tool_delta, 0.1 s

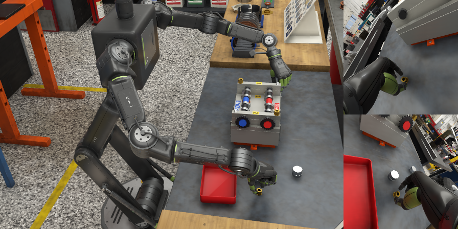R 220 997 978, 5 100 -2, 75 -3 66, 12, tips 15 28 124, 16 66 125, 7 44 74, -10 40 65, -21 39 59. L 412 997 1591, 1 100 0, -37 0 93, 12, tips 15 -28 124, 16 -66 126, 7 -44 75, -10 -40 66, -21 -40 59. Base. Camera 1026, -4 57 82, 100 7 0

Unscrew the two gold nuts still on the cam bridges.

R510524465500500511501t500499500i500501500m500500500r500500500l500500500 L514497465500500504501t500501501i500500500m500500500r500500500l500500499 B500500500
